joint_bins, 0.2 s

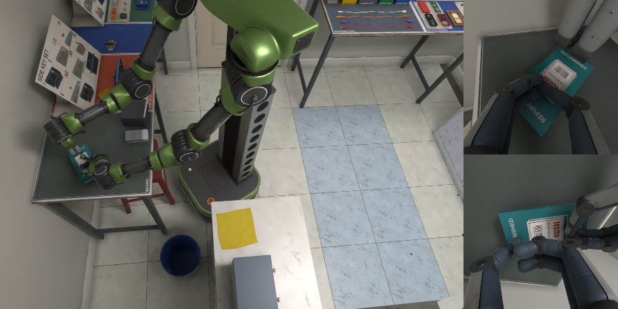R joints -6 31 62 -29 -95 -87, 650 -183 78, -1 19 -98, -3 98 19, 0, tips 0 -37 146, 12 -21 107, -12 -21 107. L joints -18 27 50 63 -73 23, 651 -120 62, 52 -57 -63, -74 -67 0, 0, tips 0 5 144, 12 -4 146, -12 -3 143. Torso joints 728. Base. Camera 500 677 1332, -30 -35 -89, -83 56 6

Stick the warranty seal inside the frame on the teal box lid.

121 129 121 117 129 136 0 128 128 128 128 128 128 128 128 128 128 128 128 128 128 128 0 128 128 128 128 128 128 128 128 128 128 128 128 128
